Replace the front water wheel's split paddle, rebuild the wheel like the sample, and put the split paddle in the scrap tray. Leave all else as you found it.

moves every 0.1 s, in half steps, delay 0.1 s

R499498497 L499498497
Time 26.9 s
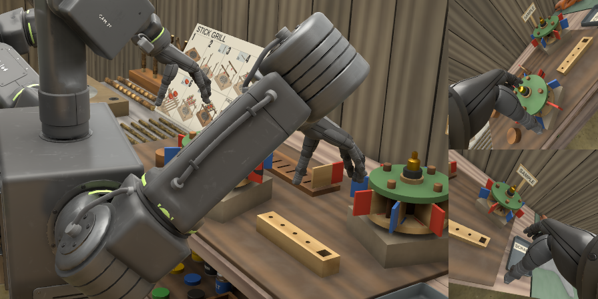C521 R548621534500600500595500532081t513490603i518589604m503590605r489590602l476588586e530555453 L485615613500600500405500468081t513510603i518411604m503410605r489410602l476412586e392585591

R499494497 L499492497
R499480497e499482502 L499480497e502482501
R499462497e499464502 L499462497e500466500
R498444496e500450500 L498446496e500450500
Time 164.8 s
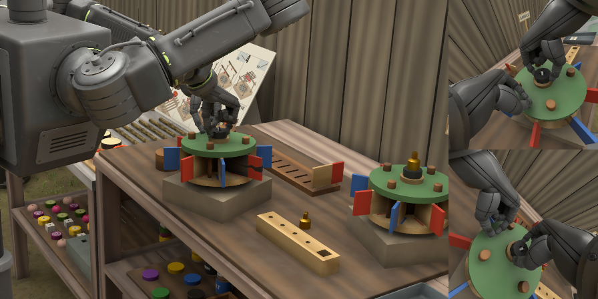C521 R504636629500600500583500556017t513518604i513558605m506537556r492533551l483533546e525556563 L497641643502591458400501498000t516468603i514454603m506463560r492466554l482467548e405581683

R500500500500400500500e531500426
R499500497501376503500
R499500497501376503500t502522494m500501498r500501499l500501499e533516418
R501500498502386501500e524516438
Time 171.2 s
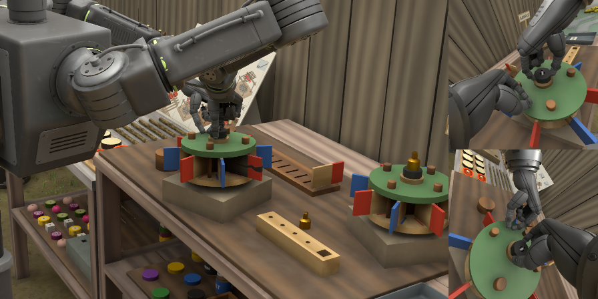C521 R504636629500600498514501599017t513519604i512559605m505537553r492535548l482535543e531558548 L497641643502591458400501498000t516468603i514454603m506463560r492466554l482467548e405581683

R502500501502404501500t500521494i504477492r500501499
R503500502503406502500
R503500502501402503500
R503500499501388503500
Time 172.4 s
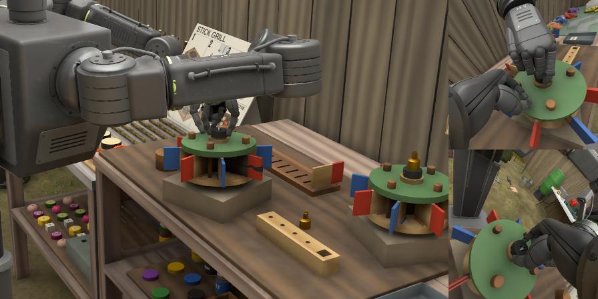C521 R504636629500600500401500512017t514519604i512559605m505538553r492536547l482535543e534582557 L497641643502591458400501498000t516468603i514454603m506463560r492466554l482467548e405581683

R500498500t498513497i503484496
Rt500503499i501496499
Rt500499500i500501500
R500498500500508500500t500499500i499501500
R501498498500546500500t500498500i500501500
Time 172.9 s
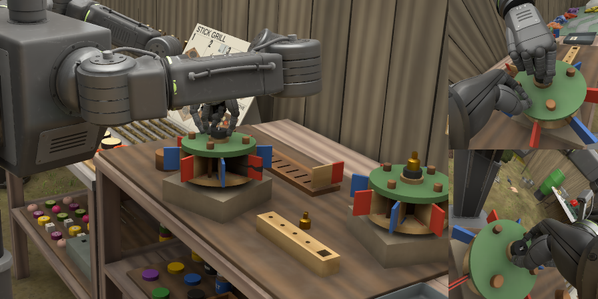C521 R504636629500600500401500512019t514518604i512561605m505538553r492536547l482535543e534582557 L497641643502591458400501498000t516468603i514454603m506463560r492466554l482467548e405581683

R501500498500590500500t500498500i500502500e518474432
R501500498500622500500t499494500i500506500m500499502r500500501l500500501
R501500498500632500500t499495500i500506499m500500505r500499504l500500503e506424430
R498500499502622501500m500500505r500499503l500499503
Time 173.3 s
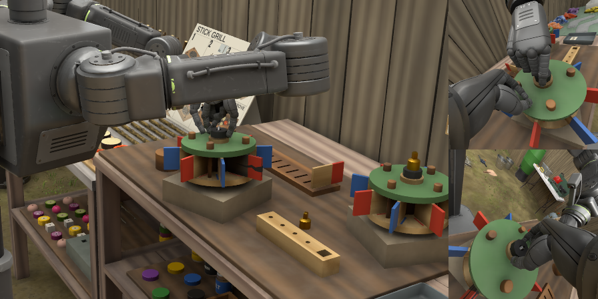C521 R504636629501600499414501551023t514515604i512564606m505537553r492536547l482535543e537578549 L497641643502591458400501498000t516468603i514454603m506463560r492466554l482467548e404581683

R497498501503606502500t499499500i501501500m500500505r500498505l501498505
R498498499502594501500m500499504r500500503l501498503e469402505
R498500496501592503500i500499500m500499504r500501503e482448508
R497500498499594502500i500499500r500500502l500500501e499498506
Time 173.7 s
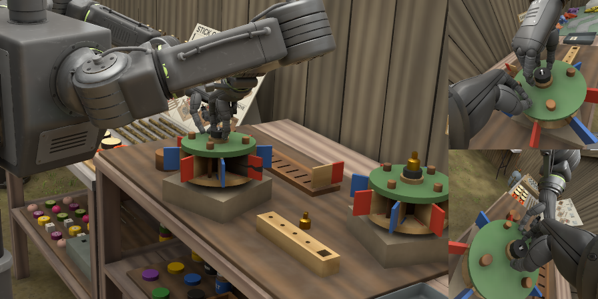C521 R504636629501600499465501594028t513512604i513568605m505537560r492534553l482533548e534562544 L497641643502591458400501498000t516468603i514454603m506463560r492466554l482467548e405581683

R499498502502602501500l500500502
R502498504503614499500
R502498504504628498500r500499501e485508570
R501498503501636498500e461480600
